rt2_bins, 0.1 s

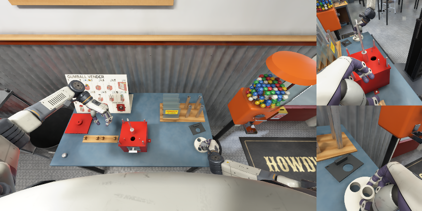R 377 -294 32, 36 31 -88, 65 -76 0, 15, tips 15 26 124, 16 68 125, 7 44 70, -10 40 62, -21 40 56. L 437 307 223, -46 -1 -89, 4 100 -3, 35, tips 15 -22 124, 24 -72 126, 7 -72 125, -10 -40 66, -22 -39 59. Base. Head 0 56. Camera 121 0 865, 56 0 -83, 0 -100 0

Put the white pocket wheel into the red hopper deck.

0 128 132 137 128 128 133 254 128 128 128 128 128 128 128 128 127 128 128 128 128 128 128 128 128 128 128 128 128 162 128 128 128 128 128 128 128 128 128 128 128 128 128 128 128 128 128 128 128 128
